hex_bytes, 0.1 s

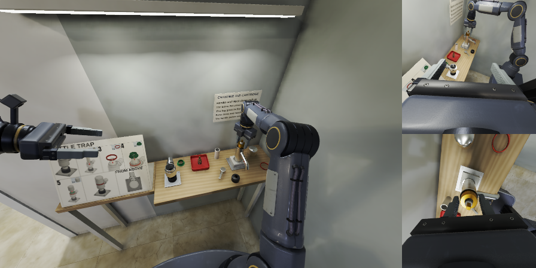R 231 514 564, 0 100 0, 57 0 -82, 48. L -307 259 292, 82 43 39, 48 -12 -87, 110. Base. Camera 684, 0 62 79, 100 0 0

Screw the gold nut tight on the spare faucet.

802802807801802571910800800800800800800000800800800
